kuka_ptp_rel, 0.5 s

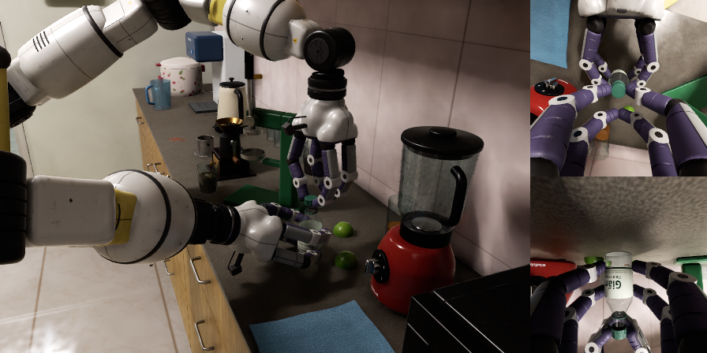R joints 100 1 -120 89 14 -37 17, 842 283 60, 68 61 -41, -67 74 0, 50, tips 30 -37 234, 29 38 234, -29 37 233, -29 -36 233. L joints 124 19 -138 67 -46 76 161, 863 304 171, 0 0 -100, -68 73 0, 24, tips 30 24 233, 29 -25 234, -29 -10 233, -29 9 233. Torso joints 567. Camera 890 -661 627, -15 91 -40, 99 17 1

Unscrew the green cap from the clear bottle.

R: PTP_REL {A1 0.05, A2 0.03, A3 0.01, A4 0.01, A5 0.05, A6 0.04, A7 0.00}
R: GRIP(87.3)
R: SET_thumb({thumb_x 0.0, thumb_y -25.4, thumb_z 1.8})
R: SET_index({index_x 0.0, index_y 27.0, index_z 2.4})
R: SET_middle({middle_x 0.0, middle_y 26.7, middle_z 2.0})
R: SET_ring({ring_x 0.0, ring_y -27.6, ring_z 2.0})
L: PTP_REL {A1 -2.08, A2 1.78, A3 6.96, A4 -1.19, A5 -5.65, A6 3.98, A7 -6.22}
L: GRIP(9.3)
